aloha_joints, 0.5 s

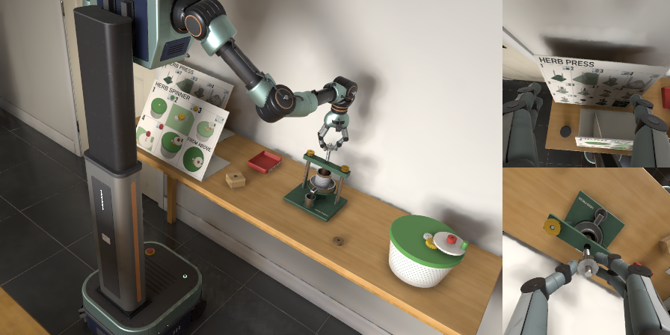R joints 12 46 75 45 -91 -137, 458 -549 1022, 1 0 -100, -59 81 0, 21, tips 0 -19 145, 12 19 146, -12 19 146. L joints -3 10 139 7 -106 100, 442 259 1162, 50 2 -87, 5 -100 0, 126, tips 0 75 145, 12 -74 147, -12 -74 147. Torso joints 930. Base. Camera -927 -1119 1862, 70 46 -55, 60 -79 10
[-0.056, 0.171, 2.431, 0.124, -1.846, 1.739, 1.00, 0.000, 0.075, 0.145, 0.012, -0.074, 0.147, -0.012, -0.074, 0.147, 0.214, 0.806, 1.314, 0.786, -1.595, -2.387, 0.17, 0.000, -0.019, 0.145, 0.012, 0.019, 0.146, -0.012, 0.019, 0.146, 0.930, 0.000, 0.000, 0.000]

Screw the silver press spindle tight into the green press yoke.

[-0.056, 0.172, 2.431, 0.126, -1.846, 1.740, 1.00, 0.000, 0.075, 0.145, 0.012, -0.074, 0.147, -0.012, -0.074, 0.147, 0.199, 0.814, 1.321, 0.792, -1.596, -2.374, 0.06, 0.000, -0.009, 0.142, 0.012, 0.013, 0.144, -0.012, 0.009, 0.143, 0.930, 0.000, 0.000, 0.000]
